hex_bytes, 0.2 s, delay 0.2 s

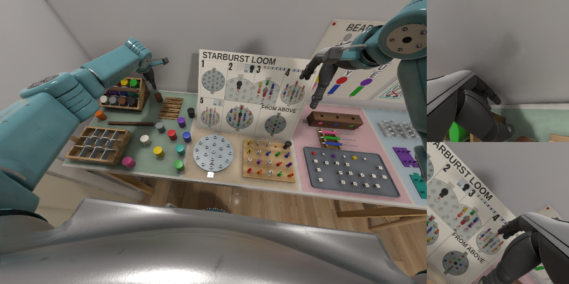R 268 272 327, 0 100 0, 11 0 99, 96, tips 15 -12 123, 21 106 124, 4 106 125. L -301 465 598, -1 100 0, 54 0 -84, 26, tips 15 -18 124, 15 -75 125, 6 -44 74. Base. Camera 533, 0 87 50, 100 0 0

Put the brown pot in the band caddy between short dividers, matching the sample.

8008008008008008000008008008008008008008008008008028A67A580180081FBA9800800800800800800800800800800800800
